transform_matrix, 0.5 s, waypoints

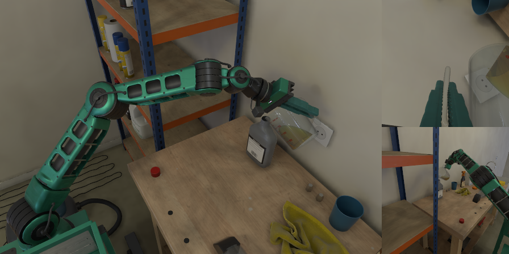R -7 -941 343, -50 -76 -42, 54 11 -83, 9. Camera -424 -280 924, 65 -35 -68, -50 -87 -2
matrix: -0.675 0.541 -0.502 -0.007 0.647 0.106 -0.755 -0.941 -0.356 -0.834 -0.422 0.343; gripper: 0.009

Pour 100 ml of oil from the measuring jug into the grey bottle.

matrix: -0.693 0.495 -0.524 0.000 0.642 0.094 -0.761 -0.938 -0.328 -0.864 -0.383 0.350; gripper: 0.000
